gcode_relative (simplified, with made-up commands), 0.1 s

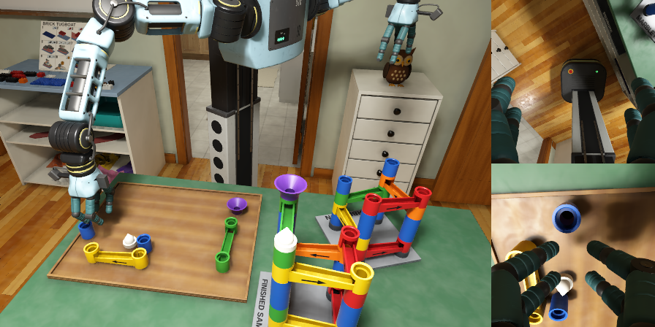R 27 -684 87, 1 1 -100, -50 87 0, 27, tips 18 -21 131, 19 21 131, -19 21 131, -19 -22 131. L 423 101 395, 0 0 -100, 0 -100 0, 112, tips 19 66 131, 19 -66 131, -19 -66 131, -19 66 131. Base. Camera 714 -937 661, -53 65 -55, 77 64 1

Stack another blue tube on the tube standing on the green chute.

T1 G91 G1 X-5.2 Y-5.6 Z-3.6 A0.0 B0.0 C-0.5 S26.9
